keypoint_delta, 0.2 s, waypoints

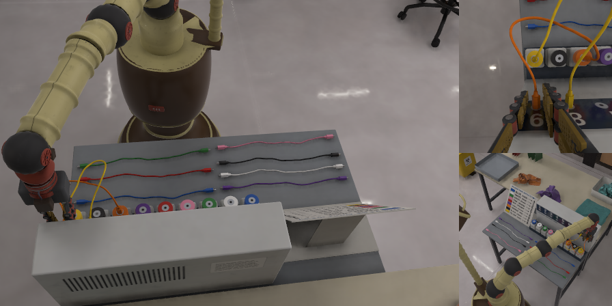R -333 964 443, 0 100 -4, 99 0 15, 27. Base. Camera 1904, 7 82 57, 100 -8 0

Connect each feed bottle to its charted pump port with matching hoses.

R504472509500500500500500500 B500500500
